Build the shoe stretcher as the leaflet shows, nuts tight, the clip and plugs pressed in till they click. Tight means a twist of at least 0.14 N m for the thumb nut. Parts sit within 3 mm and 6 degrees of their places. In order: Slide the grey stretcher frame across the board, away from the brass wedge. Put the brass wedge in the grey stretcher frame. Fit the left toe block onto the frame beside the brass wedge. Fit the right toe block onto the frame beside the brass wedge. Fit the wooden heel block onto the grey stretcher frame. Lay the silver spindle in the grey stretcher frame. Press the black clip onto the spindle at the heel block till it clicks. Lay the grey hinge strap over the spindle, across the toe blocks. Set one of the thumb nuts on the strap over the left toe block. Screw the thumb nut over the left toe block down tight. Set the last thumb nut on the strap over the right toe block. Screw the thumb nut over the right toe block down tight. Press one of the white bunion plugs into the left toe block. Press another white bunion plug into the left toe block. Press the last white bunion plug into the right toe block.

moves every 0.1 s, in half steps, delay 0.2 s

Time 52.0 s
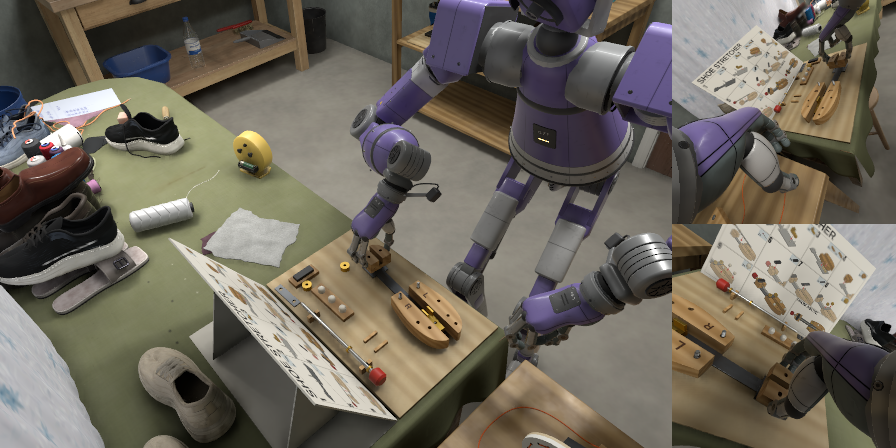C543 R503698437500600500416500445049t515513624i523578626m506577625r490542556e508671521 L567680366500600500600500495043t515482624i524425626m506425625r490460566e663638375

R498520499
R498518501
R500512500
hold
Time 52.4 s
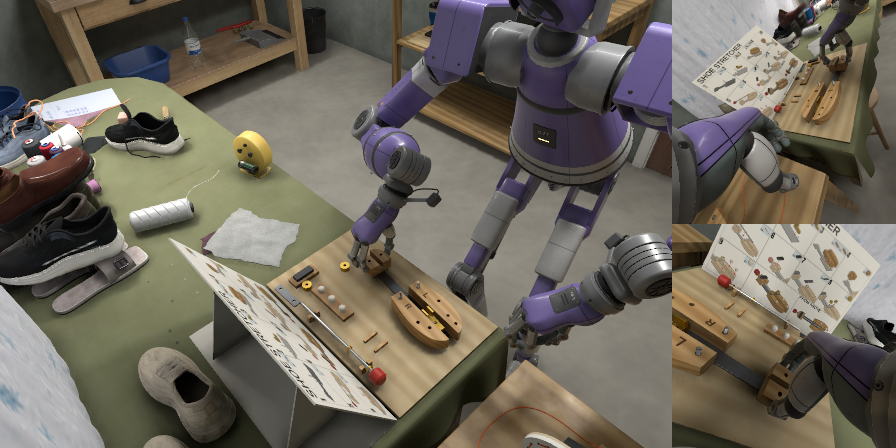C543 R503701436500600500416500445049t515513624i523578626m506577625r490542556e509672522 L567680366500600500600500495043t515482624i524425626m506425625r490460566e663638375

hold
R500502500501500498500
hold
hold
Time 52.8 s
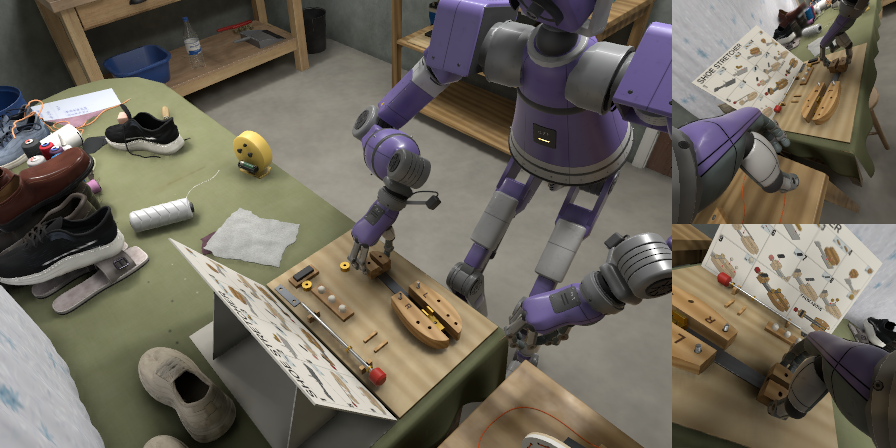C543 R503702436500600500416500445049t515513624i523578626m506577625r490542556e510672522 L567680366500600500600500495043t515482624i524425626m506425625r490460566e663638375

Rt501523496i499488498m500489497r500501499
R500500500t500508499i500496499m500496499r500501500
Rt500499500i500501500m500501500r500499500
Rt500499500m500501500r500499501
Rt500499500i500502500m500502500
R502496501t500499500i500502500m500502500
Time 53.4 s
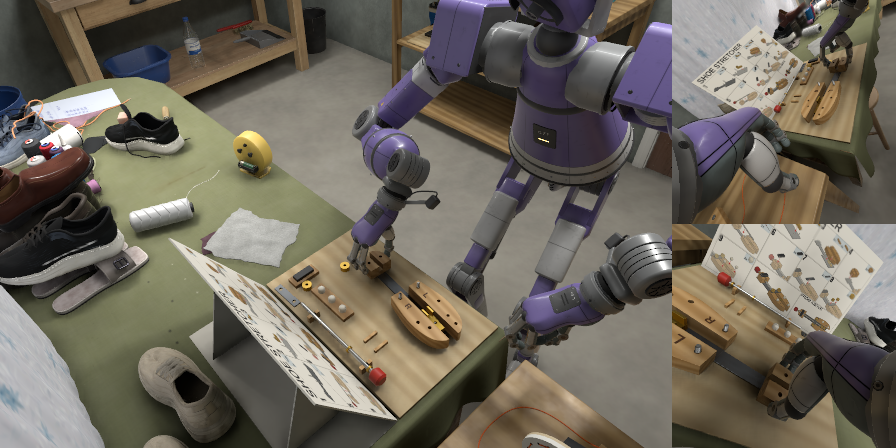C543 R503702436501600500416501445053t515511624i524579625m506578625r490542556e510672522 L567680366500600500600500495043t515482624i524425626m506425625r490460566e663638375

R502480501t500496500i500506500m500506500r500500501
R499462496t500504500i500497500m500497500r500498509
R498450470497500503500t500506500m500495500
R498448441496498505500t500506500i500495500m500495500
R498466414496496507500t500505500i500495500m500496500e493502410
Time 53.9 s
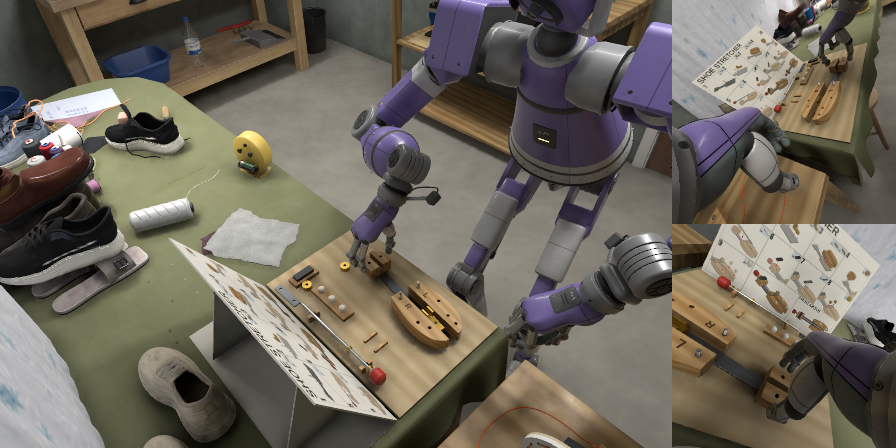C543 R503699436501600500416501445058t515509624i524583626m506582625r490541559e509672521 L567680366500600500600500495043t515482624i524425626m506425625r490460566e663638375

R496486399495494509500t500504500i500496500e500500408
R497498395493494510500t500504500e507500412
R498500393491494510500t501509499i500495499m500495499r500500499
R496500391491494510500t500501500i500499500m500499500r500500501
